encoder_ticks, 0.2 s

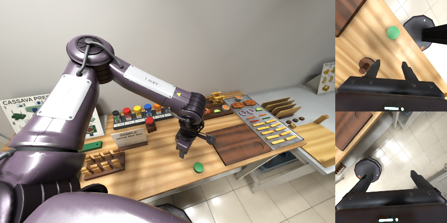R joints 6 130 -15 105 -72 37 103, 362 -507 268, 0 0 -100, 0 -100 0, 110. L joints 113 19 -116 113 -64 13 81, 396 35 117, 0 -2 -100, -98 20 0, 62. Torso joints 765. Base. Head 20 44. Camera 132 26 620, 67 25 -70, 34 -94 0
2121,3531,1881,3242,1229,2467,3223,110,3336,2259,730,3336,1323,2200,2971,62,765,0,0,2048,2277,2553

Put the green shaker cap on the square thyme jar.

2122,3532,1883,3242,1227,2469,3224,110,3297,2137,739,3266,1335,2191,2981,62,764,0,0,2048,2277,2553
